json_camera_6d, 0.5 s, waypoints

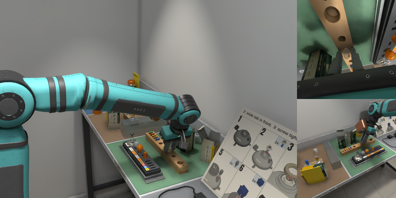R 84 191 1131, -19 69 70, -92 13 -38, 22. Camera 636, 2 -93 -36
{"arm": {"position": [0.084, 0.191, 1.131], "rotation": [0.351, 0.710, -0.611, -0.917, 0.128, -0.379], "gripper": 0.022}}

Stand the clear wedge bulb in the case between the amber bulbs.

{"arm": {"position": [0.084, 0.186, 1.129], "rotation": [0.351, 0.709, -0.611, -0.917, 0.128, -0.379], "gripper": 0.012}}
